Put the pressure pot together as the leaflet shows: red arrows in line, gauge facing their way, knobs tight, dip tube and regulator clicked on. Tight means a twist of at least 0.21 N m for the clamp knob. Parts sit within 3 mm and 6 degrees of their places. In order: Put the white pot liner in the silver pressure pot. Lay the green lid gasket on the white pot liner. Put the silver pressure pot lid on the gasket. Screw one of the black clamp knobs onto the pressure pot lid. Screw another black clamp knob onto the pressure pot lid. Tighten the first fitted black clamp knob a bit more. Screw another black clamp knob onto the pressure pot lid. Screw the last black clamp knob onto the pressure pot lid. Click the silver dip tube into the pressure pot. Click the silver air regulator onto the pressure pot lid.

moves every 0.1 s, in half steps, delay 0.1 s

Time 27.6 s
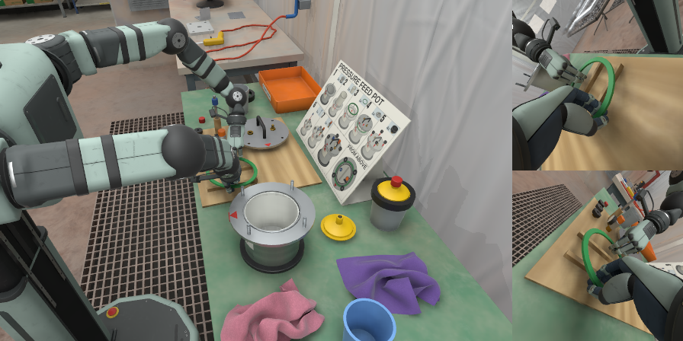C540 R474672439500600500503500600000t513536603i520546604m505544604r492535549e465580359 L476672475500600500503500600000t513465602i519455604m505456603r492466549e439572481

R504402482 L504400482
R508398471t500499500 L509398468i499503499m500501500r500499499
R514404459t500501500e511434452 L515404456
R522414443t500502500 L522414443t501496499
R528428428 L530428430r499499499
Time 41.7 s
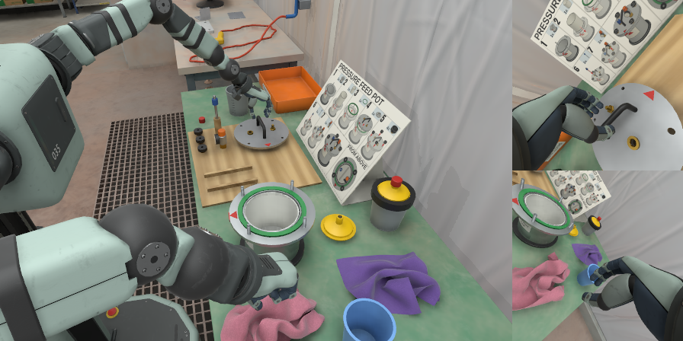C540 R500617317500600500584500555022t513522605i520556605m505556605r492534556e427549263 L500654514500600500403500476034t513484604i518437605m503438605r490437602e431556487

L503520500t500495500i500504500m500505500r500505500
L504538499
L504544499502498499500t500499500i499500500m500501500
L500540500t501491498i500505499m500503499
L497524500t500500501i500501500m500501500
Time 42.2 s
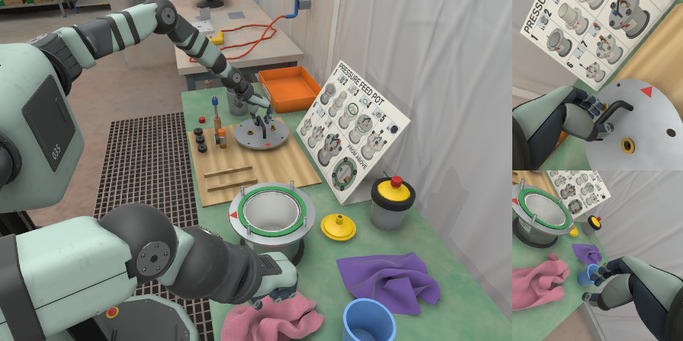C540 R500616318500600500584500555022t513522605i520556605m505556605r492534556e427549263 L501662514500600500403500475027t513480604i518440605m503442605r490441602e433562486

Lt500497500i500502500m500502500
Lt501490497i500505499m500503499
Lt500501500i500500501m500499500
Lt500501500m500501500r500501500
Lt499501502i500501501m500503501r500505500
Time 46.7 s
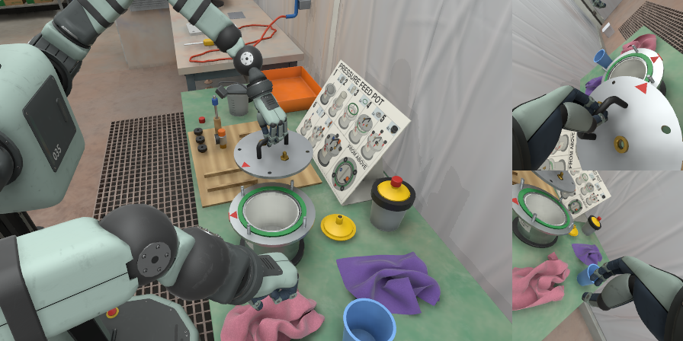C540 R500617317500600500584500555022t513522605i520556605m505556605r492534556e427549263 L504622423500600500444500583000t513462603i518457605m504461602r490458601e439528455

L501458409499536498500t505468480
L501460409499536498500
L501462409499536498500
L503470408499536498500
L501502416500528500500t505468479
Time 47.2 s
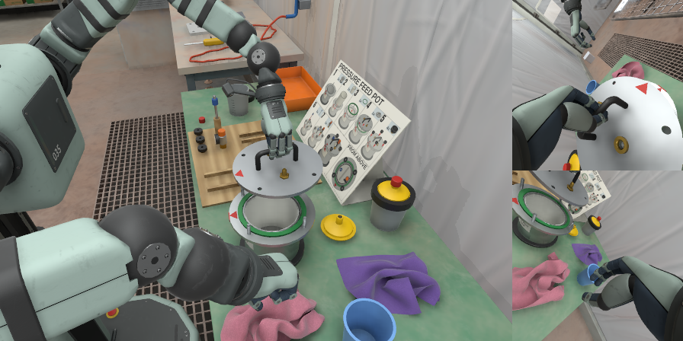C540 R500617317500600500584500555022t513522605i520556605m505556605r492534556e427549263 L505614400500600500472500596000t513463603i518457605m504461602r490458601e443529443

L501534432500518500500r501506497
L497548460500510500500
L498542487
L496524501
L495504504
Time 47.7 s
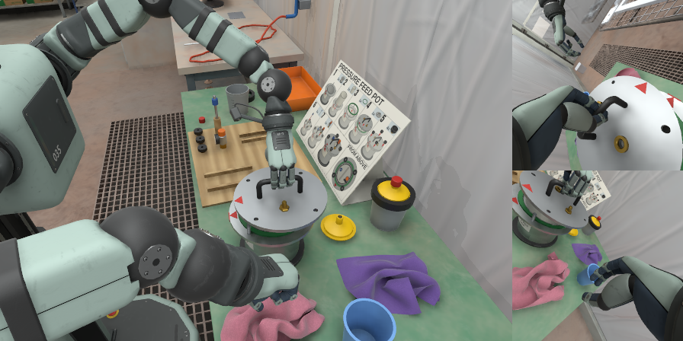C540 R501617317500600500584500555022t513522605i520556605m505556605r492534556e427549263 L505623385499600500487500599000t513463603i518457605m504461602r489459601e449538435

hold
hold
hold
Lt505468480
L497494502499500498500
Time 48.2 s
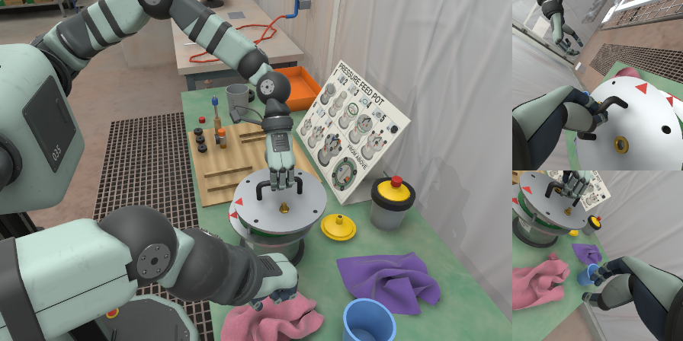C540 R500617317500600500584500555022t513522605i520556605m505556605r492534556e427549263 L505623385500600500487500599000t513463603i518457605m504461602r489459601e449539434

hold
hold
hold
hold
L494494502
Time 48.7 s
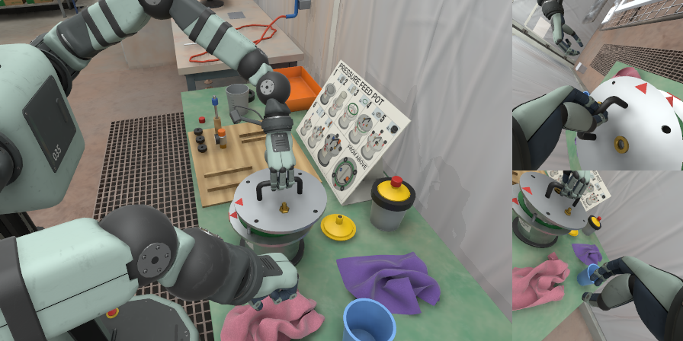C540 R500617317500600500584500555022t513522605i520556605m505556605r492534556e427549263 L505623385500600500487500599000t513463603i518457605m504461602r489459601e450539435

L492496503
hold
hold
hold
L488502511501500502500
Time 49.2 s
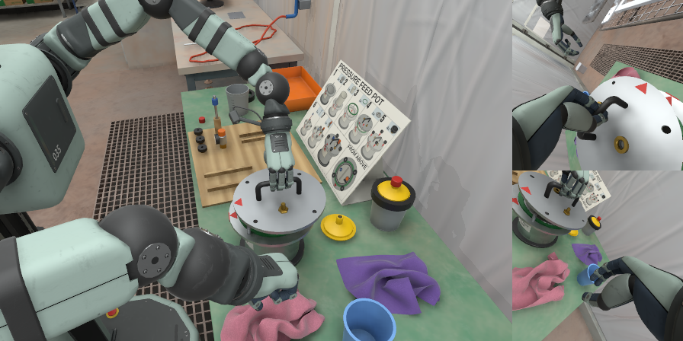C540 R500617317500600500584500555022t513522605i520556605m505556605r492534556e427549263 L505624385500600500487500599000t513463603i518457605m504461602r489459601e449538435

L482512519502502503500
L478516524501502504500
L481512522500502503500t504469480r501506497
L488504514
L494496505500502500500
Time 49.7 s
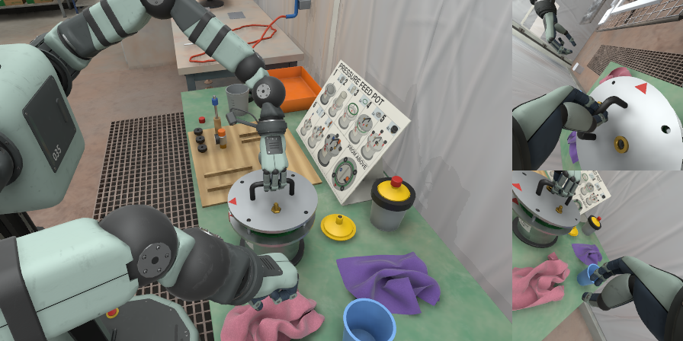C540 R500617317500600500584500555022t513522605i520556605m505556605r492534556e427549263 L501628390497600501489499599000t513463603i518457605m504461602r489459601e450539436

Lr502506497
Lr502506497
hold
L497494502r501506497
hold
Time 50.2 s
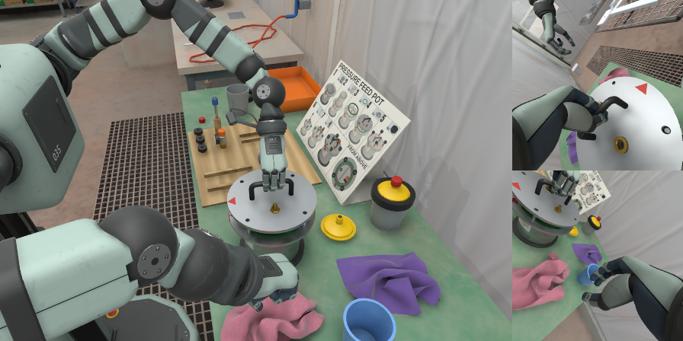C540 R500617317500600500584500555022t513522605i520556605m505556605r492534556e427549263 L501628389496600501489499599000t513463603i518457605m504461602r490459601e450539437

hold
hold
L496494501
L496494501500498500500
L496498501
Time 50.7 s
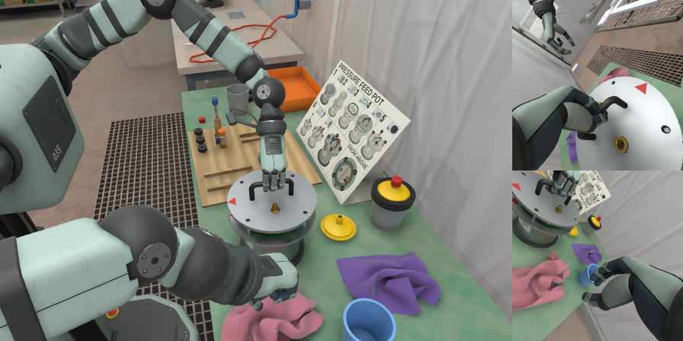C540 R500617317500600500584500555022t513522605i520556605m505556605r492534556e427549263 L501628390496600501489499599000t513463603i518457605m504461602r490459601e450539437

L496500501
L497504502
L497504502
L497506502
L496506501
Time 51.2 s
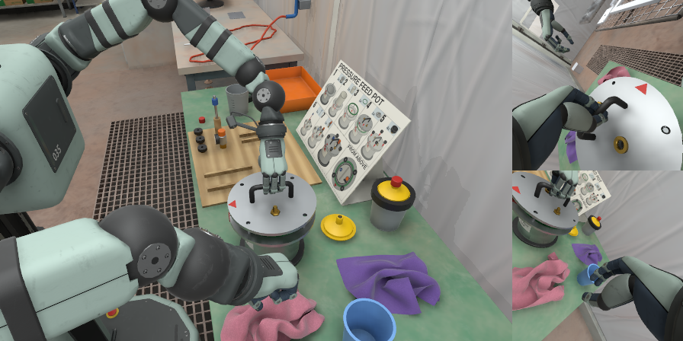C540 R500617317500600500584500555022t513522605i520556605m505556605r492534556e427549263 L501630390496600501488499599000t513463603i518457605m504461602r490459601e450540436

L496504501t504469481
L497504502
L497504502
L496504501
L496506501
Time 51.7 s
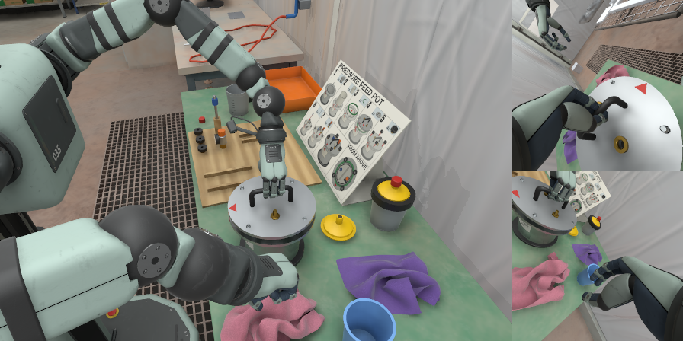C540 R500617317500600500584500555022t513522605i520556605m505556605r492534556e427549263 L501634390496600501488499599000t513463603i518457605m504461602r490459601e451543436

L496506501
L497506502
L497504502
hold
hold
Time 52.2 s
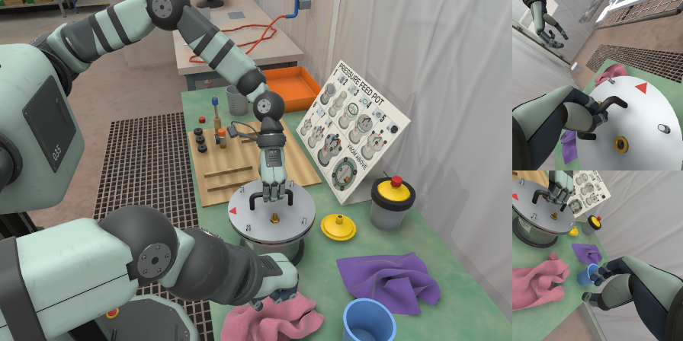C540 R500617317500600500584500555022t513522605i520556605m505556605r492534556e427549263 L501636390496600501488499599000t513463603i518457605m504461602r490460601e452545436

L496502501t503476487i498519490m500504498r501505497
Lt501491496i499507497m500502499r500502499
Lt500501500i500499500m500499500r500499501
Lr500498501
L497498502t500501500i500499500m500499500r500498500
Lm500499500r500498500
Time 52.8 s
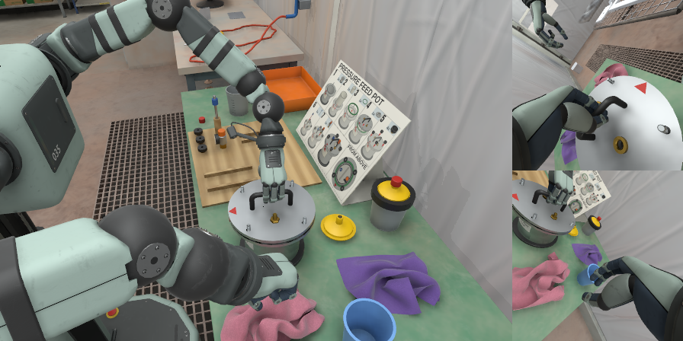C540 R500617317500600500584500555022t513522605i520556605m505556605r492534556e427549263 L501637389496600501488499599000t513465603i518455605m504460602r490459601e452545436

Lt500503500i500498500m500497500r500496500
Lt499507500i500494500m500492501r500492500
Lt499512501i500490500m500487502r500487501
Lt500514501i500487500m499484502r500485501
Lt500511501i500490500m499487502r500488501
hold
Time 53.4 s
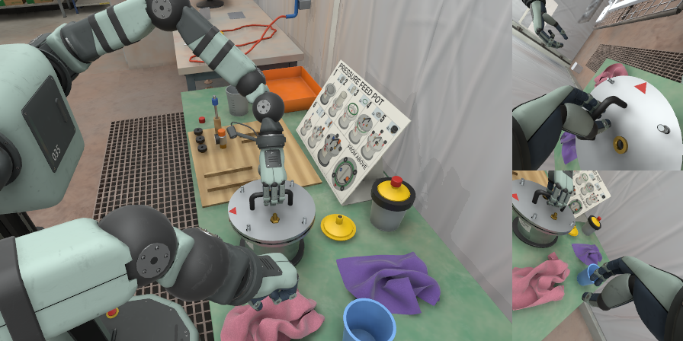C540 R500617317500600500584500555022t513522605i520556605m505556605r492534556e427549263 L501637390496600501488499599016t512475604i518446605m504447604r490446602e452545436

hold
Li500499500
Lt500501500
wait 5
L497496502
L498484501
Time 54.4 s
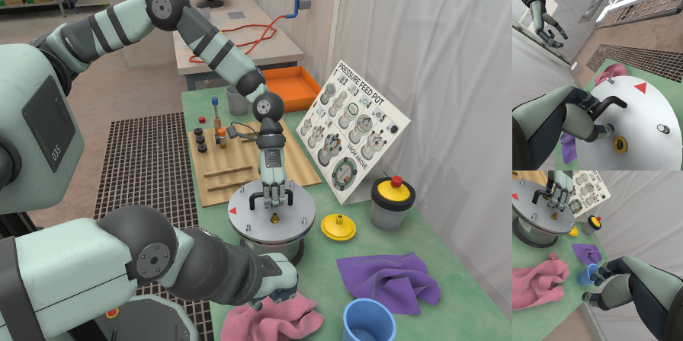C540 R500617317500600500584500555022t513522605i520556605m505556605r492534556e427549263 L501637390496600501488499599030t513482604i518440605m503440605r490439602e452545436

L498468501
L496454501
L496448501
L497464500
L497486502
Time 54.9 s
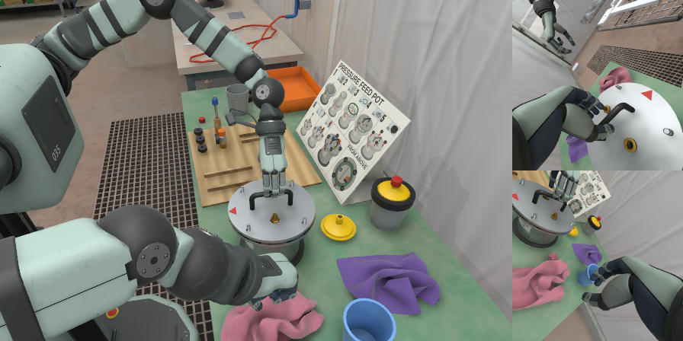C540 R500616317500600500584500555022t513522605i520556605m505556605r492534556e427549263 L501627389497600501488499599030t513482604i518440605m503440605r490439602e450539436

hold
hold
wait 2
Lt500501500i500498500
Lt500507501i501491502m500495501r500504498
L498498501t500517502i501484502m501486502r500518488
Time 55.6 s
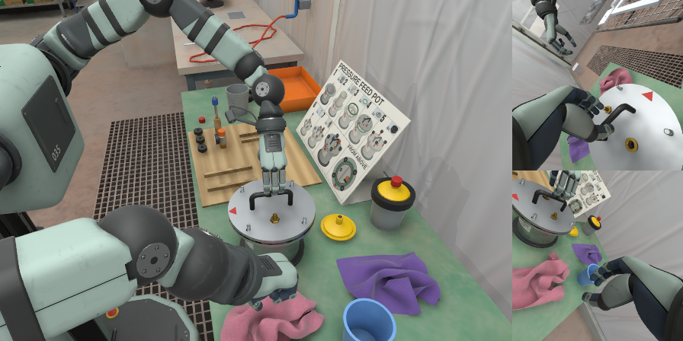C540 R500617317500600500584500555022t513522605i520556605m505556605r492534556e427549263 L501627390496600501488499599030t513482604i518439605m503440605r490439602e449538437

Lt500524500i502477500m501477501r501527470
Lt500522497i502480497m502476499r502522462
Lr501509468
Lr500500484
Lr500501494
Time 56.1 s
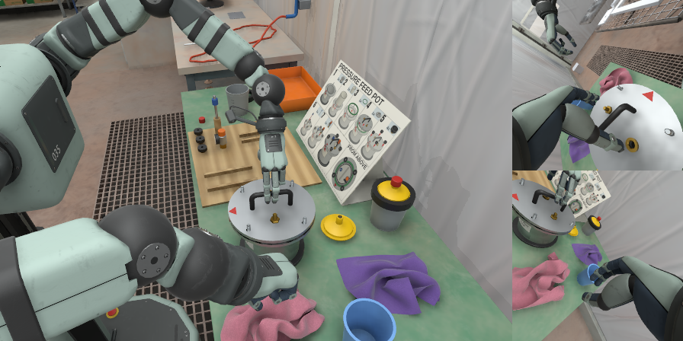C540 R500617317500600500584500555022t513522605i520556605m505556605r492534556e427549263 L501627390496600501488499599081t512508604i520414605m505413606r491467564e449538437

Lr500500496
hold
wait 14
Li500497499
hold
hold
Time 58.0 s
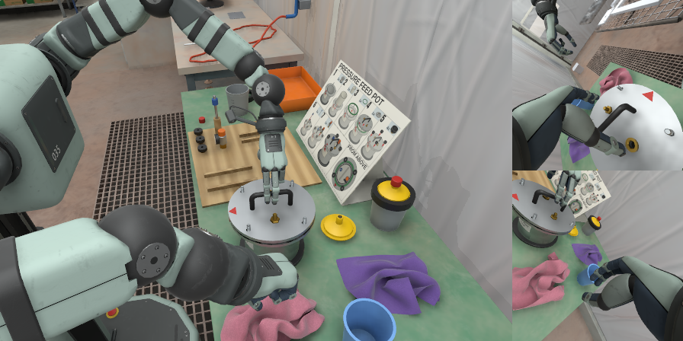C540 R500617317500600500584500555022t513522605i520556605m505556605r492534556e427549263 L501627390496600501488499599081t512511603i520414605m505411605r491466555e449538437

hold
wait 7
L495472504t500493502i500502501m500501500
L492450513500498500500t500490502i500505501m500505500
L482462546499486498500t500487501i500508500m500508500
L470492583500472500500t500487500i500510500m500510500
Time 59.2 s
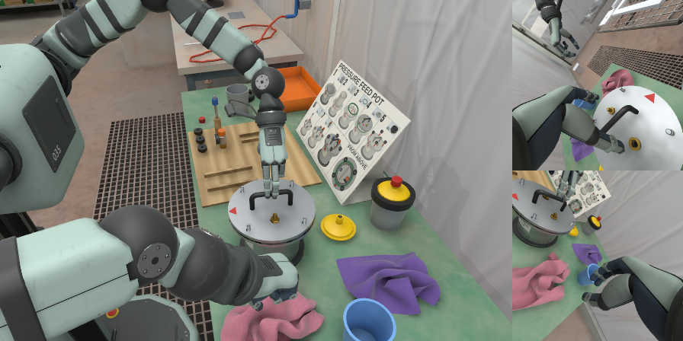C540 R500617317500600500584500555022t513522605i520556605m505556605r492534556e427549263 L501622390496600501488499599080t512506604i520415606m505412605r491466555e447535437

L465512602500466500500t500490500i500510500m500511500
L466522607502464499500t500495500i500510500m500511500
L466524604502464499500t500495500i500504500m500511500
L466524601500464500500i500503500m500505500e473490561
L466524601500464500500t500498500i500500499m500500499
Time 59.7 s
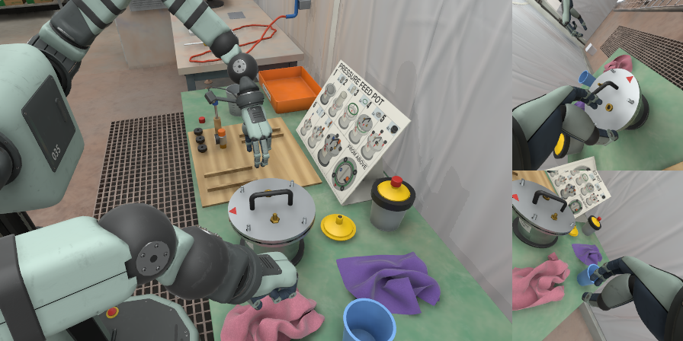C540 R500616317500600500584500555022t513522605i520556605m505556605r492534556e427549263 L494624413497600500462499593052t512492605i520429606m505427605r491466555e439526450

L464524605502464499500t501491499i500505499m500503499r500500499
L463524603502464499500t500499500i500501500m500502500r501500500
L462526602500464500500t500498500i500502500m500501500
L461526600500464500500t500503500m500500501r500500501
L461526597502464499500t500502500i500501500
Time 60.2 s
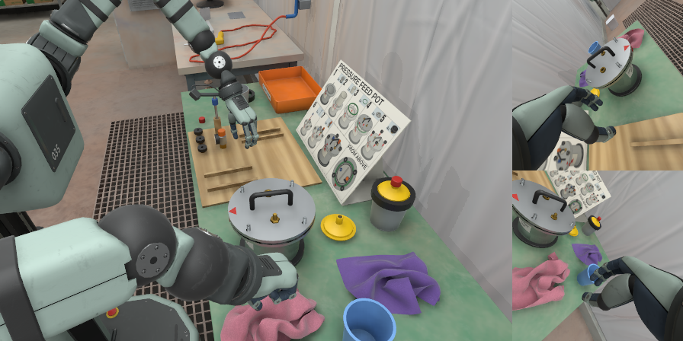C540 R500616317500600500584500555022t513522605i520556605m505556605r492534556e427549263 L485631443498600499431499572043t513487604i520432605m505432605r492466555e432526466

L458528597502464499500
L454530595500464500500
L449532594500464500500
L446532591503464500500
L444532585503464500500
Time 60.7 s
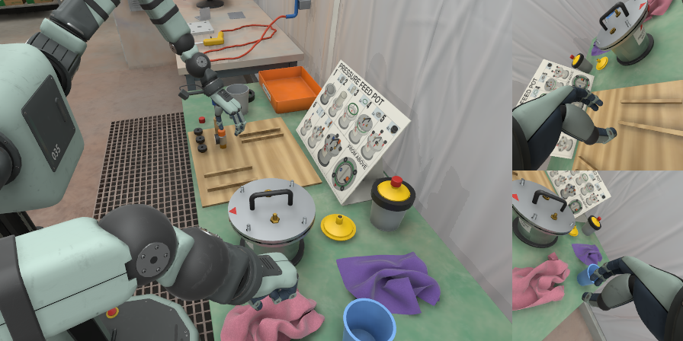C540 R500616317500600500584500555022t513522605i520556605m505556605r492534556e427549263 L474639469499600499411500545044t513489604i520432605m505432606r491466556e423529480

L440536583502464499500
L435538580500464500500
L431540578500464500500
L430538573502464499500
L428540570502464499500
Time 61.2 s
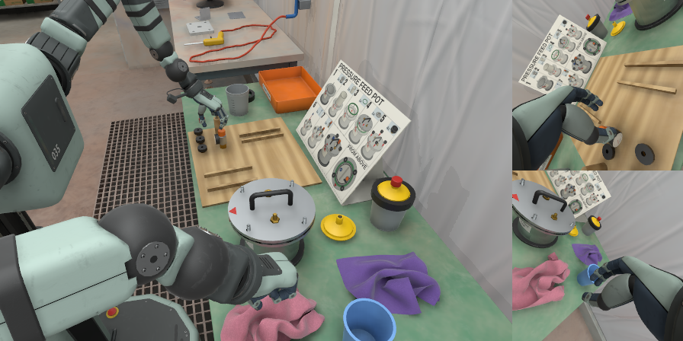C540 R500616317500600500584500555022t513522605i520556605m505556605r492534556e427549263 L459648492500600499401500513044t513489604i520432605m505432606r491466556e412536492

L432546566502466499500
L442552556500472500500
L464554535500482500500e472552529
L485548514e481550522
L497528502e491530512
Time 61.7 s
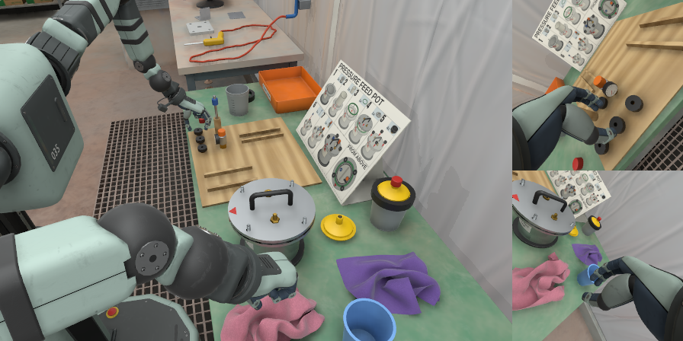C540 R500616318500600500584500555022t513522605i520556605m505556605r492534556e427549263 L444661508500600499401500486044t513489604i520433605m505432606r491466556e403548501

L499510498
hold
hold
hold
hold
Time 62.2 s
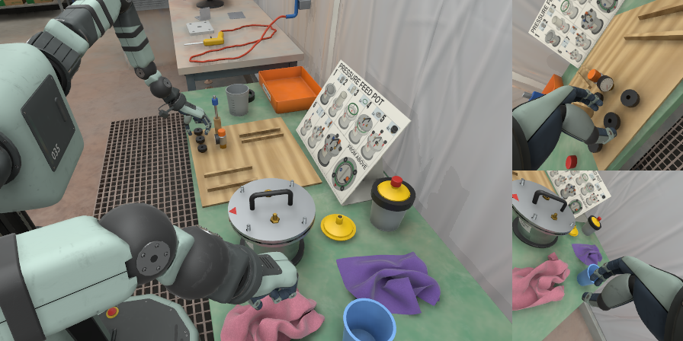C540 R500616317500600500584500555022t513522605i520556605m505556605r492534556e427549263 L444665508500600500401500485044t513489604i520433605m505432606r491466556e401552502

hold
L499498498
L500498497
hold
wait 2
L499516506t500499500m500501500
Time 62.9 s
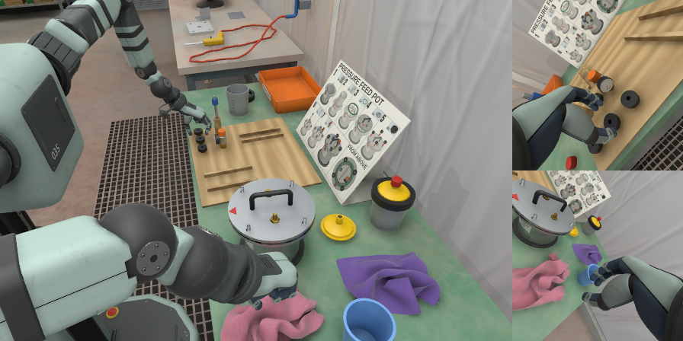C540 R500616318500600500584500555022t513522605i520556605m505556605r492534556e427549263 L444665508500600500401500485044t513489604i520433605m505432606r491466556e402552502

L500532510t500495500i500503500m500503499r500500499
L499538508t500499500i500501500m500502500r501500500
L498534504t500498500i500501500r501500500
L498520501t500501500i500501500m500501500r500500501
Lr499500500
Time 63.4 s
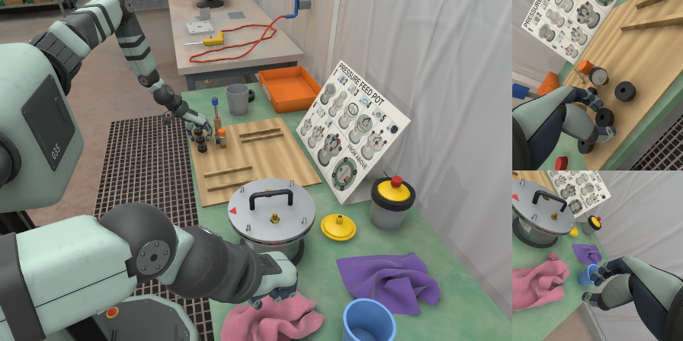C540 R500616318500600500584500555022t513522605i520556605m505556605r492534556e427549263 L444674509500600499401500485040t513486604i520434605m505434605r492466555e400560504

hold
hold
Lt500497500i500503500m500503500
Lt500495500i500505500m500505500
hold
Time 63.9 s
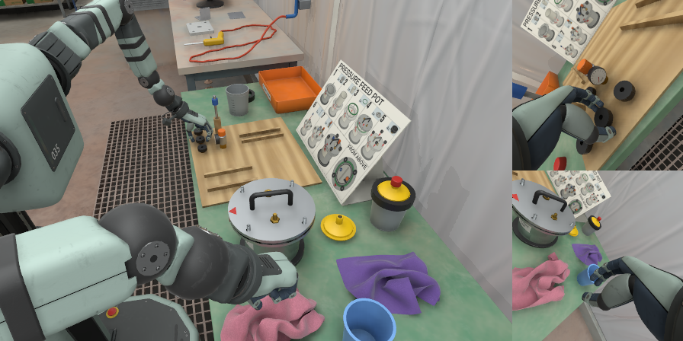C540 R500616318500600500584500555022t513522605i520556605m505556605r492534556e427549263 L444674509500600500401500485037t513486604i520436605m505436605r491466555e400561505

Lt500496500i500505500m500505500
Lt500496500i500505500m500505500
Lt500501500m500505500
Lt500498500i500501500m500501500
L499498498501500502500t500493499i500501500m500501499r500500499
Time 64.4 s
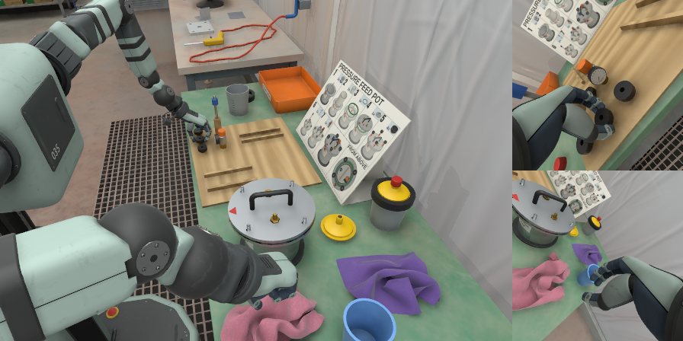C540 R500616318500600500584500555022t513522605i520556605m505556605r492534556e427549263 L444674509501600500401500485029t513484605i520442605m505442606r491466555e400561505

Lt501487497i500503499m500503498r500500497
Lt501487497i499504499m500504498
Lt501488497i499507498m500507498
Lr500500498
Lr500500498
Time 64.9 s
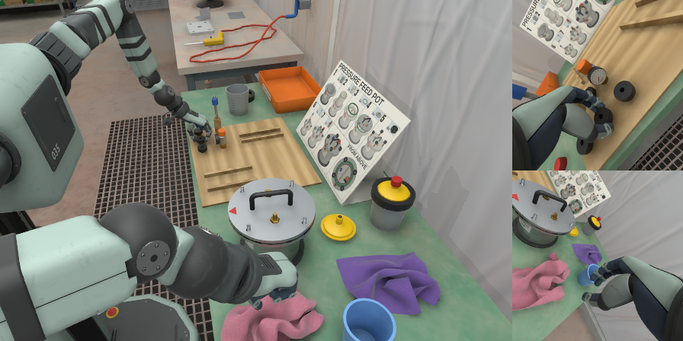C540 R500616318500600500584500555022t513522605i520556605m505556605r492534556e427549263 L444674509500600500401500485027t513480604i520442605m505441605r491466553e400560504

Lr500500498
Lr500500498
L499486498
L500460497r500499498
L508436487
L523422470
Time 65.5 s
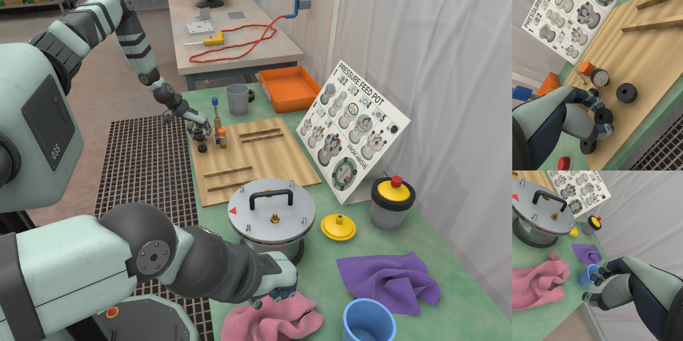C540 R500616318500600500584500555022t513522605i520556605m505556605r492534556e427549263 L445670509500600500401500485027t513481604i520442605m505442605r491466549e401557503

L541426451500502500500r500499498
L554444436
L563458427
L564464426e540468467
L563464424e542470463
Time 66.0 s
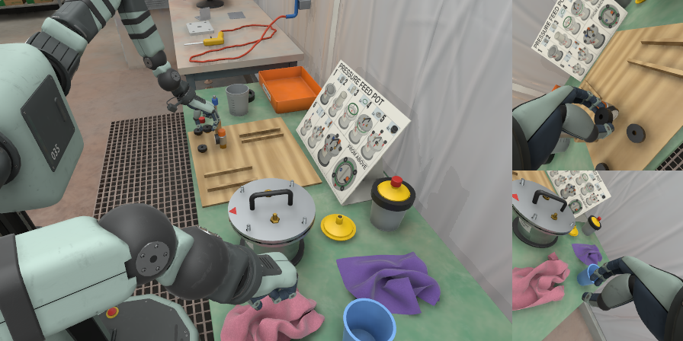C540 R500616317500600500584500555022t513522605i520556605m505556605r492534556e427549263 L456654496500600500401500486027t513481604i520442605m505442605r491465547e410540495

L561464421e549470452
L554464416e553468444
L549464412502500499500e553466437
L544466409e554468432
L537468407e549470425
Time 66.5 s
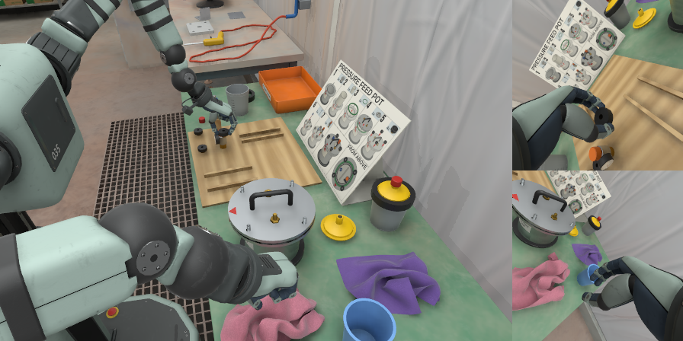C540 R500616317500600500584500555022t513522605i520556605m505556605r492534556e427549263 L472645474500600500401500486027t513481604i520442605m505442605r491465547e423531482

L533468405499502498500e545470418
L530468404e541472411
L525468403e533474407
L519468400e526476402
L517470399e518478401
